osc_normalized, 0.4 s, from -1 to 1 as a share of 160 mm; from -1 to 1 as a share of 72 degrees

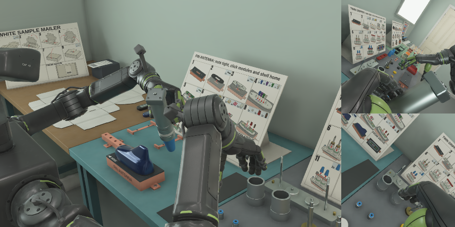R 400 -344 163, 0 1 -100, 98 18 1, 96, tips 15 -12 123, 21 106 124, 4 106 125, -13 107 122, -28 104 102. L 421 -66 224, -70 -62 -36, -66 75 -1, 37, tips 14 -20 124, 22 -71 126, 3 -72 125, -12 -73 122, -27 -68 109. Base. Camera -122 -867 641, 53 75 -40, 80 -60 -6

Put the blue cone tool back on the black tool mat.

[0.000, 0.000, 0.000, 0.000, 0.000, 0.000, -1.00, 0.000, 0.000, 0.000, 0.000, 0.000, 0.000, 0.000, 0.000, 0.000, 0.000, 0.000, 0.000, 0.000, 0.000, 0.000, 0.083, -0.161, -0.187, 0.119, -0.154, -0.122, 0.55, 0.000, 0.000, 0.000, 0.000, 0.000, 0.000, 0.000, 0.000, 0.000, 0.000, 0.000, 0.000, 0.000, 0.000, 0.000, 0.000, 0.000, 0.000]
